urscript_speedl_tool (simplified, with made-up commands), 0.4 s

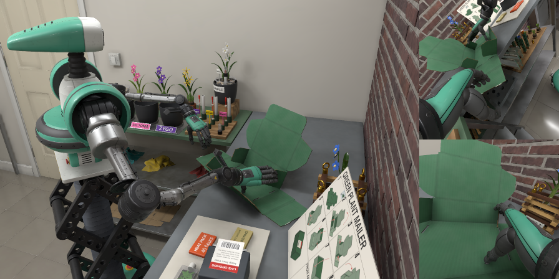R 144 760 1128, 19 82 54, 94 -31 15, 96, tips -5 -3 122, 24 130 107, 0 132 107, -13 131 104, -30 124 84. L -83 751 1441, 9 99 -9, -63 13 77, 76, tips 15 -3 124, 21 -94 126, 4 -95 125, -13 -95 122, -28 -93 108. Base. Camera 1650, -2 45 89, 100 4 0

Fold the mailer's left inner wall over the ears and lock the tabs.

right: speedl(in_tool([0.000, 0.000, 0.000, 0.00, 0.00, 0.00]), a=5)
right: rq_move(0)
right: set_thumb([0.000, 0.000, 0.000])
right: set_index([0.000, 0.000, 0.000])
right: set_middle([0.000, 0.000, 0.000])
right: set_ring([0.000, 0.000, 0.000])
right: set_little([0.000, 0.000, 0.000])
left: speedl(in_tool([-0.010, 0.019, 0.045, 0.52, -0.08, -0.40]), a=5)
left: rq_move(82)
left: set_thumb([0.000, -0.010, -0.001])
left: set_index([0.000, 0.006, -0.001])
left: set_middle([0.000, 0.008, -0.002])
left: set_ring([0.000, 0.012, 0.000])
left: set_little([0.000, 0.006, 0.003])
set_base([0.000, 0.000, 0.000])
